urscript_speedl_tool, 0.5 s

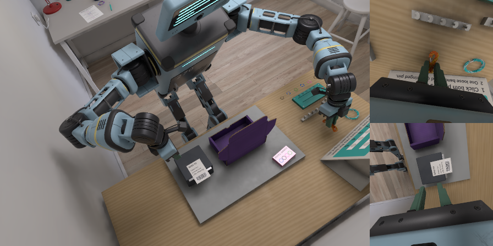R -162 742 379, 19 97 12, 49 1 -87, 30. L 454 926 553, 9 98 -16, 88 0 48, 13. Base. Camera 975, -14 82 55, 99 17 0

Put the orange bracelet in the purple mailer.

speedl(in_tool([0.000, 0.000, 0.000, 0.00, 0.00, 0.00]), a=5) # right
rq_move(186) # right
speedl(in_tool([0.009, -0.196, -0.129, 0.00, 0.00, 0.00]), a=5) # left
rq_move(240) # left
set_base([0.000, 0.000, 0.000])
